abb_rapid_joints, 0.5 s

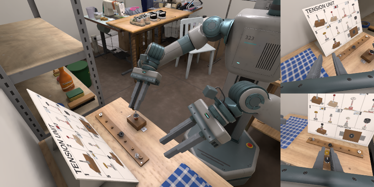R joints 34 48 -14 129 -137 91 42, 644 -347 117, 76 8 -65, 1 -99 -12, 18. L joints 72 12 -60 92 -133 69 28, 762 -123 161, 58 -53 -62, -67 -74 0, 37. Torso joints 635. Base. Camera 1024 -2 600, -60 -49 -63, -60 80 -4
T_ROB_R: MoveAbsJ [33.7,48.2,-14.3,129.2,-137.3,90.6,41.6], vmax, fine, tool0;
T_ROB_R: g_MoveTo 18.1;
T_ROB_L: MoveAbsJ [72.2,11.5,-59.9,92.0,-132.7,69.3,28.1], vmax, fine, tool0;
T_ROB_L: g_MoveTo 36.5;
Set_torso [635.1];
Set_base [0.0,0.0,0.0];

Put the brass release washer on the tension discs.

T_ROB_R: MoveAbsJ [32.7,48.0,-14.4,130.2,-139.0,91.4,43.6], vmax, fine, tool0;
T_ROB_R: g_MoveTo 8.3;
T_ROB_L: MoveAbsJ [72.3,11.5,-59.9,91.9,-132.7,69.4,28.1], vmax, fine, tool0;
Set_base [-0.1,0.0,0.0];
